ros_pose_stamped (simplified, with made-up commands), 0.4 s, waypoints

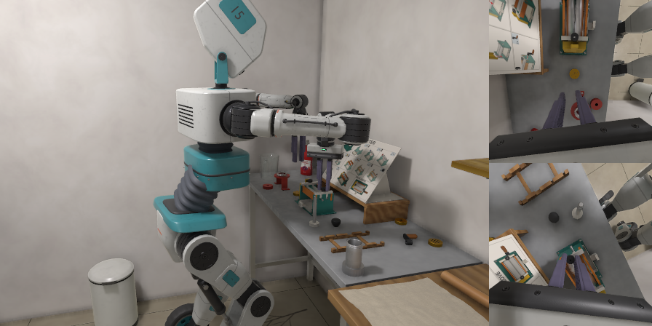R 422 -157 109, 0 -1 -100, -64 77 -1, 19. L 486 111 156, 0 0 -100, -100 4 0, 26. Base. Camera -431 -1195 536, 43 87 -24, 90 -44 -1
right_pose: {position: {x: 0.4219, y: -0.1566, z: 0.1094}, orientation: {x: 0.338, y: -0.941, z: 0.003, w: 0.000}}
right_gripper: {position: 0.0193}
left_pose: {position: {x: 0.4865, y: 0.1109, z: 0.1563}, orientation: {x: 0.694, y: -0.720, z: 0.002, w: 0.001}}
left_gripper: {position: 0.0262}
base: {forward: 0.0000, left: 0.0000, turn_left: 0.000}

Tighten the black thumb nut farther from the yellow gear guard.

right_pose: {position: {x: 0.4220, y: -0.1567, z: 0.1094}, orientation: {x: -0.077, y: -0.997, z: 0.002, w: 0.000}}
right_gripper: {position: 0.0000}
left_pose: {position: {x: 0.4866, y: 0.1111, z: 0.1563}, orientation: {x: 0.694, y: -0.720, z: 0.002, w: 0.001}}
base: {forward: -0.0002, left: 0.0000, turn_left: 0.000}
